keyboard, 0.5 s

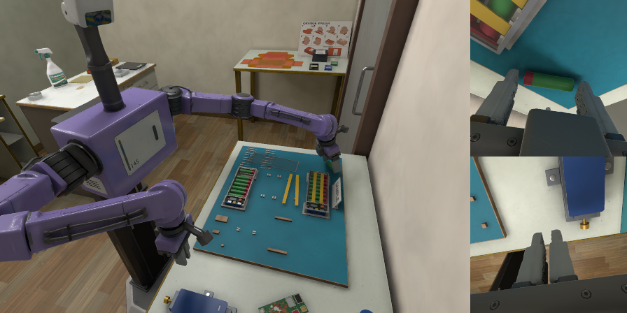R -164 592 379, 0 100 0, -29 0 -96, 10. L 373 684 857, 32 95 8, -23 0 97, 73. Base. Camera 723, -3 59 81, 100 5 0

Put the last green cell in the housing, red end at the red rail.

L> r7 x21
